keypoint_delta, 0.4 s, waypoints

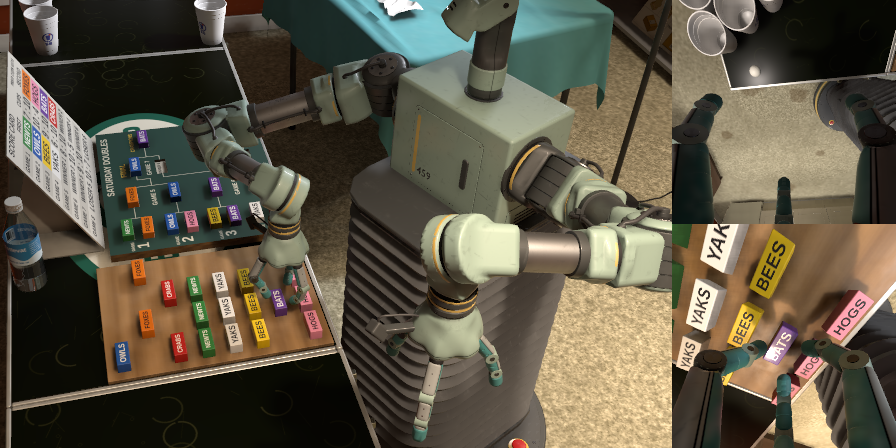R -49 1173 1239, -1 100 0, 96 1 27, 45, tips 0 -30 147, 27 16 147, -27 15 146. L 174 885 764, 0 100 0, -65 0 76, 142, tips 0 82 147, 71 -41 147, -71 -41 147. Base. Camera 1928, 3 63 78, 100 -5 0

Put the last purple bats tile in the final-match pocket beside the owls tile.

R498501501496500498505500501t500500499i500500500m500500500 L500500500500500500500500500 B500500500
